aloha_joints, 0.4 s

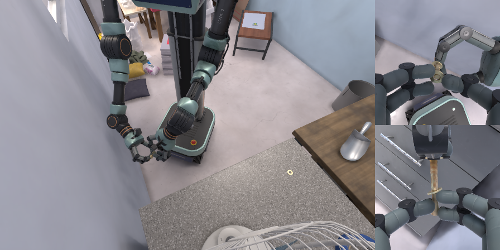R joints 22 -9 27 88 -51 -69, 524 59 734, 40 86 -32, 85 -21 49, 2, tips 0 -12 130, 12 7 130, -12 7 130. L joints 2 -8 87 21 -70 65, 504 78 776, 33 -46 -82, -40 -86 32, 7, tips 0 14 129, 12 -11 131, -12 -11 131. Torso joints 773. Camera 728 348 1455, -50 -23 -84, -36 93 -4
[0.031, -0.141, 1.522, 0.372, -1.215, 1.128, 0.06, 0.000, 0.014, 0.129, 0.012, -0.011, 0.131, -0.012, -0.011, 0.131, 0.376, -0.155, 0.470, 1.528, -0.897, -1.202, 0.01, 0.000, -0.012, 0.130, 0.012, 0.007, 0.130, -0.012, 0.007, 0.130, 0.773]

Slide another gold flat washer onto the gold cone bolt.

[0.037, -0.145, 1.500, 0.369, -1.201, 1.124, 0.00, 0.000, 0.009, 0.127, 0.012, -0.006, 0.128, -0.012, -0.007, 0.128, 0.375, -0.155, 0.472, 1.527, -0.897, -1.200, 0.00, 0.000, -0.004, 0.125, 0.012, 0.000, 0.125, -0.012, 0.000, 0.126, 0.773]
